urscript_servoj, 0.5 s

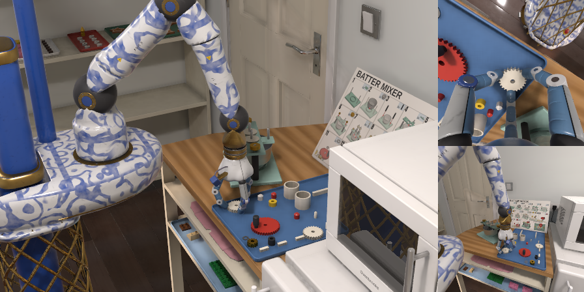R joints 38 37 3 126 -8 17 -118, 353 -212 818, 0 -1 -100, 1 100 -1, 41, tips 0 -25 146, 26 15 146, -26 15 146. Torso joints 564. Base. Camera -266 -1564 1753, 35 82 -45, 91 -41 -4
servoj([0.6656, 0.6541, 0.0511, 2.1964, -0.1346, 0.2936, -2.0583])
rq_move(182)
set_thumb([0.000, -0.025, 0.146])
set_index([0.026, 0.015, 0.146])
set_middle([-0.026, 0.015, 0.146])
set_torso([0.564])
set_base([0.000, 0.000, 0.0000])

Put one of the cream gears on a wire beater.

servoj([0.6774, 0.5950, 0.0648, 2.2064, -0.1320, 0.3422, -2.0615])
rq_move(210)
set_thumb([0.000, -0.016, 0.143])
set_index([0.015, 0.008, 0.142])
set_middle([-0.016, 0.010, 0.142])
set_base([0.000, 0.000, 0.0002])
